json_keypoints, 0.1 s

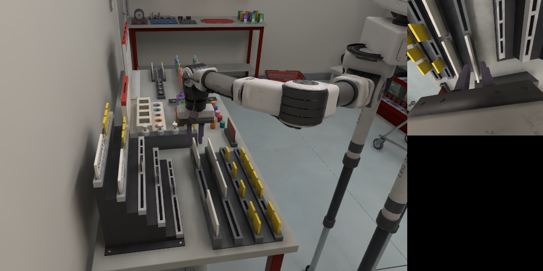R 721 -1 111, 1 0 -100, 97 23 1, 24. Base. Camera 661 870 656, 3 -86 -52, -100 -5 3
{"arm": {"points": [720.6, -1.4, 231.0, 700.1, -6.5, 110.9, 742.8, 3.6, 111.2]}, "base": [0.0, 0.0, 0.000]}

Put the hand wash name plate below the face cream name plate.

{"arm": {"points": [717.3, -2.4, 218.0, 696.4, -7.8, 98.0, 739.1, 2.2, 98.1]}, "base": [0.2, 0.2, 0.000]}
